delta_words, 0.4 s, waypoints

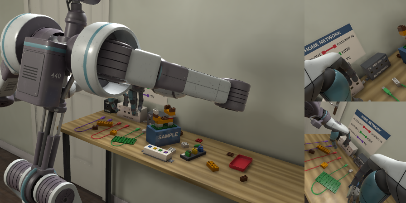R -57 547 1545, 0 100 1, 19 -1 98, 27, tips 22 34 153, 30 81 154, 6 81 154. L -151 629 1831, 33 93 16, -71 36 -60, 45, tips 22 -25 153, 30 -91 155, 6 -90 154. Base. Camera 1547, 2 31 95, 100 -5 0

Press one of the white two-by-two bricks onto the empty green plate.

R left 27 down 130 away 83 cw 1 close 15t501514496i500491497m500495498 L right 0 tipaway 0t500500500i500500499m500500500 B500500500
